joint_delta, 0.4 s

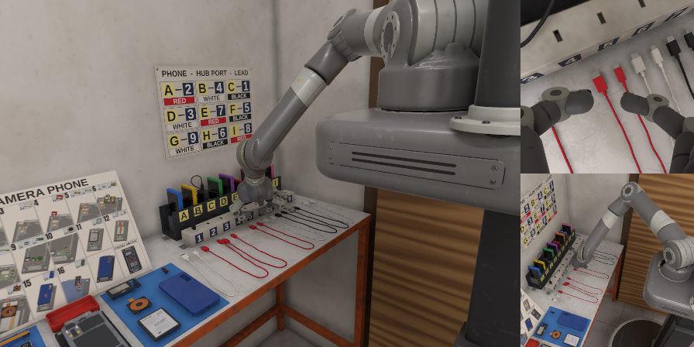R joints 48 78 43 108 65 -61 36, 624 -165 839, 38 -32 -87, -48 -87 11, 28, tips 0 -27 158, 30 125 157, 0 24 160, -30 124 157. Torso joints 936. Base. Camera -108 535 1267, 68 -68 -27, -72 -70 -4

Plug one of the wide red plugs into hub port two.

R496533490467457503531500t500500500i500499501m500500500r500500500 B500500500
